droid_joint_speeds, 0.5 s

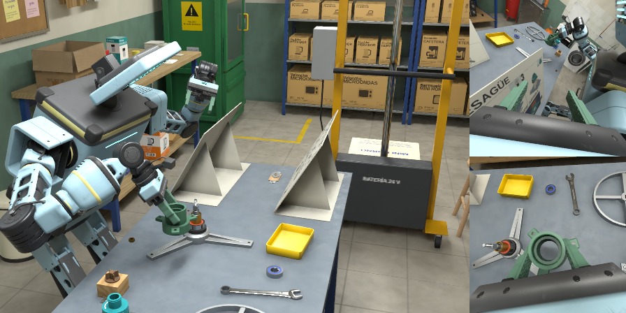R joints 96 57 -48 125 -108 88 33, 514 -231 168, 50 25 -83, 45 -89 0, 59. L joints 23 63 59 132 -42 89 -2, 281 315 301, 27 -85 -45, -86 -43 28, 77. Torso joints 385. Base. Camera 1242 -1359 847, -41 84 -36, 90 44 0

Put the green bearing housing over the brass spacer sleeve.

[0.32, -0.61, -0.17, 0.01, -0.05, 0.30, 0.38, 0.60, 0.00, 0.00, 0.00, 0.00, 0.00, 0.00, 0.00, 0.30, -0.001, 0.000, 0.000, 0.000]
